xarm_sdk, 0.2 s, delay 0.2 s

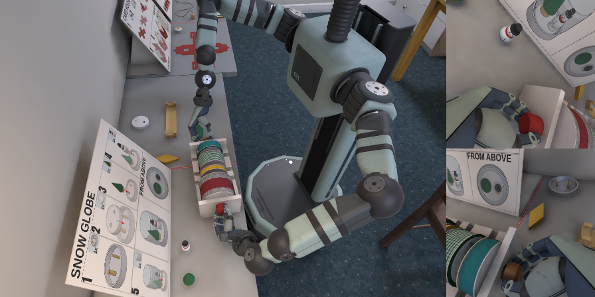R 467 1 67, -23 76 -60, 84 -15 -51, 23, tips 13 23 104, 18 58 106, 4 59 105, -11 53 103. L 509 265 60, -19 -98 0, -45 9 89, 21, tips 13 -21 104, 20 -56 105, 5 -54 105, -8 -35 48. Base. Camera 653 647 839, -23 -59 -77, -93 36 0
right.set_servo_cartesian([467.2, 1.2, 66.5, -139.6, -37.5, 52.6])
right.set_gripper_position(242)
right.move_thumb(13.3, 22.6, 103.9)
right.move_index(17.8, 57.6, 105.5)
right.move_middle(3.7, 58.6, 105.0)
right.move_ring(-10.5, 52.9, 102.5)
left.set_servo_cartesian([508.8, 265.4, 59.7, 90.0, -27.1, -11.0])
left.set_gripper_position(222)
left.move_thumb(13.3, -21.1, 104.2)
left.move_index(20.1, -55.7, 105.1)
left.move_middle(5.3, -53.9, 105.0)
left.move_ring(-8.2, -35.0, 48.0)
base.move(0.0, 0.0, 0.0)

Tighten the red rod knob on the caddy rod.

right.set_servo_cartesian([468.4, -0.2, 65.0, -111.4, -20.2, 39.3])
right.set_gripper_position(85)
right.move_thumb(14.8, 40.2, 98.1)
right.move_index(16.9, 45.6, 102.4)
right.move_middle(3.8, 52.7, 103.0)
right.move_ring(-10.5, 53.3, 102.5)
left.set_servo_cartesian([508.2, 267.1, 58.0, 90.1, -59.9, -10.7])
left.set_gripper_position(68)
left.move_thumb(13.2, -40.6, 98.1)
left.move_index(18.9, -46.5, 102.1)
left.move_middle(5.1, -46.6, 102.7)
left.move_ring(-8.2, -36.2, 46.8)
